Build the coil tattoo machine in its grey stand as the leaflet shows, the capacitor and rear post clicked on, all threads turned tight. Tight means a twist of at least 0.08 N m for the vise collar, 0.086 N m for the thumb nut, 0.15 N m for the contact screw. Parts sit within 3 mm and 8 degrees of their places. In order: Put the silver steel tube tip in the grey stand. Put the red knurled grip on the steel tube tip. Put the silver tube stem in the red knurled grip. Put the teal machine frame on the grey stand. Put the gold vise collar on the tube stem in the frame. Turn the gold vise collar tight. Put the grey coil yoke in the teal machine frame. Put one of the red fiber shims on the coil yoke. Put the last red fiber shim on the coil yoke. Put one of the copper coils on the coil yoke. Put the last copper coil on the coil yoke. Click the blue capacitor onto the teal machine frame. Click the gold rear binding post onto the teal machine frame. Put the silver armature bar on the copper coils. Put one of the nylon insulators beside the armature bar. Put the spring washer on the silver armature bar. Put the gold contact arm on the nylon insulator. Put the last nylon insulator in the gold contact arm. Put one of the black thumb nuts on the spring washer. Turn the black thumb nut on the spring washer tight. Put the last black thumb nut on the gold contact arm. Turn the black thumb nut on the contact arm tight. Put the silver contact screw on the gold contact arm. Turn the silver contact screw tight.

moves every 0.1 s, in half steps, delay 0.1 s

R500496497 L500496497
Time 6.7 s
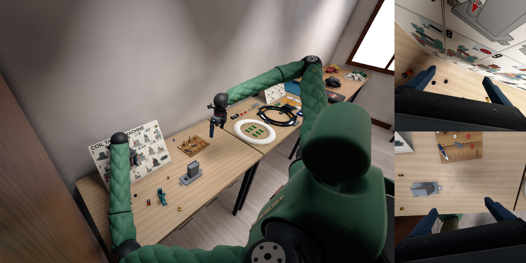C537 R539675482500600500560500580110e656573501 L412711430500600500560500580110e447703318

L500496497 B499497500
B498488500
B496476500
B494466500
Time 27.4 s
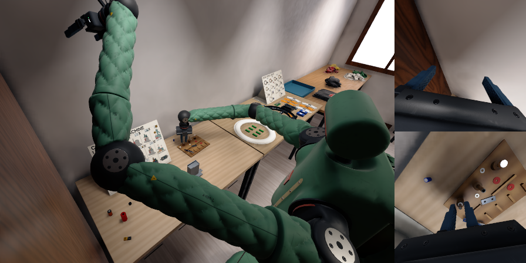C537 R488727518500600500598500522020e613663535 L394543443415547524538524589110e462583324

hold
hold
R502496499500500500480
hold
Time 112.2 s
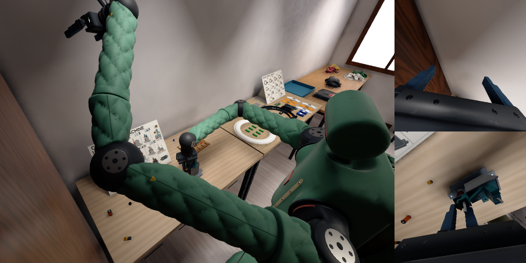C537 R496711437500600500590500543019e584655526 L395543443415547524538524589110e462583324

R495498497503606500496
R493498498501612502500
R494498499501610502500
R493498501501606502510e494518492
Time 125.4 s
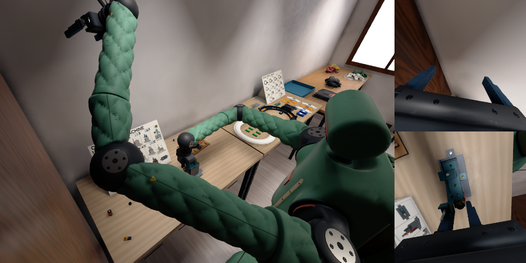C537 R494712438500600500567500426024e584662524 L394543443415547524538524589110e462583324

R506496495500404500500
R508496494500392500500
R509496495500390500500
R507496496500388500500
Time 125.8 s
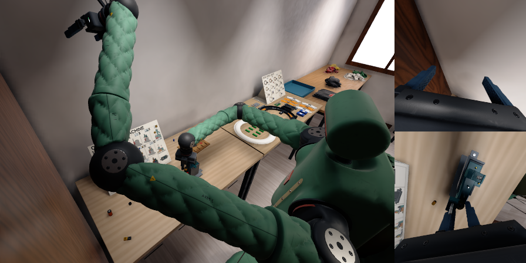C537 R495712437500600500599500486024e584659525 L395543443415547524538524589110e462583324

R507498499500396500500
R504498499500430500500
hold
hold
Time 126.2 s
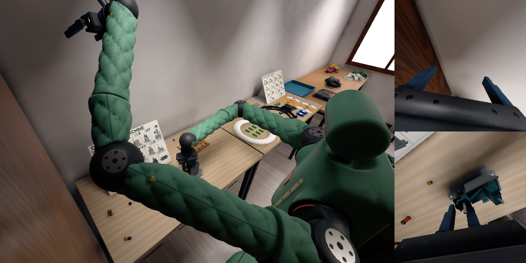C537 R496712437500600500589500546024e585655526 L394543443415547524538524589110e462583324

hold
R500496497500498500491
R500496497500506500500e493498498
R497496497500544500500
R496496495500586500500
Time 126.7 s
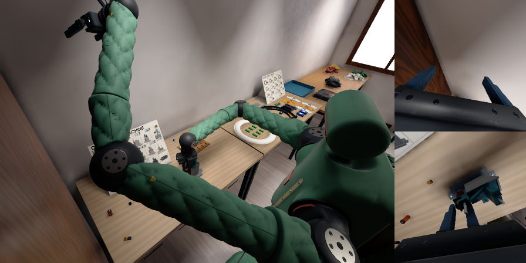C537 R496712437500600500589500545019e584655526 L395543443415547524538524589110e462583324

R495496497500604500500
R494498499500610500500
R494498499500610500500
R494498499503608500510
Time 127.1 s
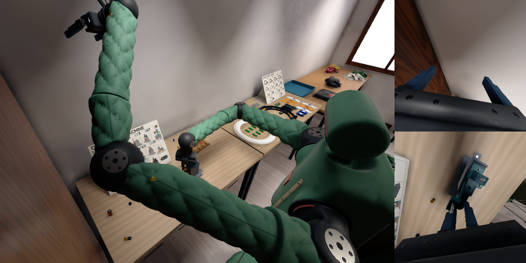C537 R495712437500600499596499473019e584659525 L394543443415547524538524589110e462583324

R496498501503582500505e495516494
R497496500501538502500
R502496496501480502500
R505498493500424500500
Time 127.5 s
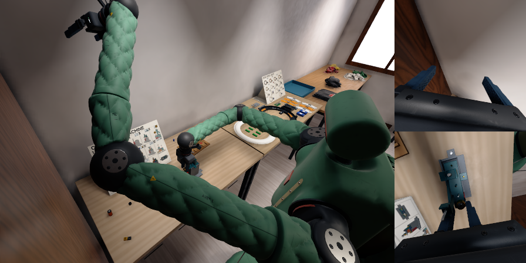C537 R494712438501600500566500425024e584662525 L394543443415547524538524589110e462583324

R506498492500396500500
R508496494500390500500
R507496496500388500500
R507498499499390498500
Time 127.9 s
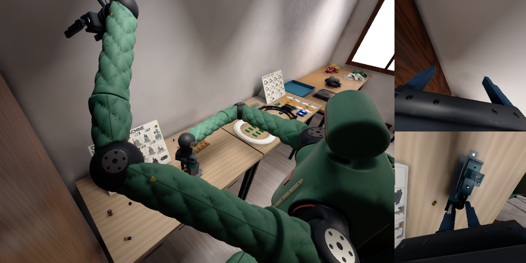C537 R495712437500600501599500484024e584658525 L394543443415547524538524589110e462583324

R507498499499406498491e497482503
R504496499500450500500
R500496497500502500500
R496496495500556500500
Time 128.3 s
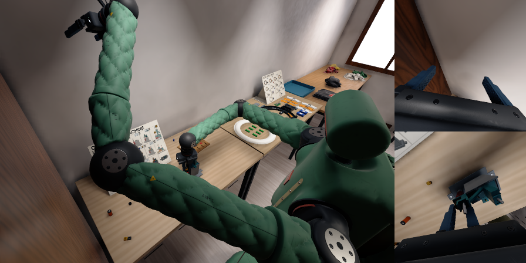C537 R496712438500600500589500546019e584654526 L395543443415547524538524589110e462583324

R495498497500594500500
R495498497500608500500
R494498499501608502500
R494498499501610502500
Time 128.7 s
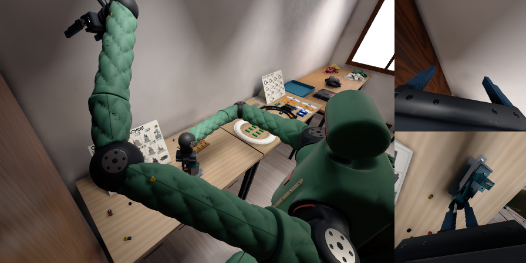C537 R495712437501600500599499488019e584658525 L394543443415547524538524589110e462583324

R494498499501606502510e494520492
R496498501501570502505
R499498498501520502500
R503496495500462500500
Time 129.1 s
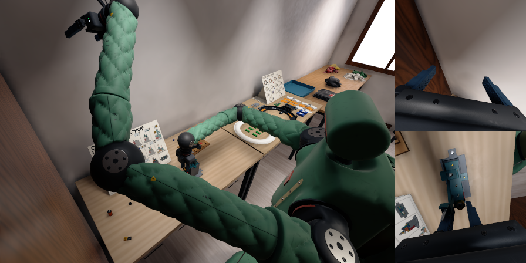C537 R494712438500600500568500426029e584662525 L395543443415547524538524589110e462584324

R505496493500412500500
R506496495500392500500
R506496495500390500500
R507496496500392500500
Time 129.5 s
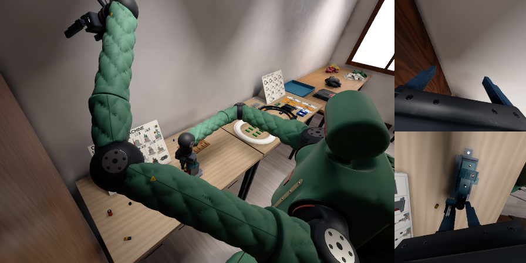C537 R494712437500600500595500470024e584659525 L394543443415547524538524589110e462583324

R509498498500392500491
R507498499500420500500
R503498497500462500500
R500498497500518500500e493504495
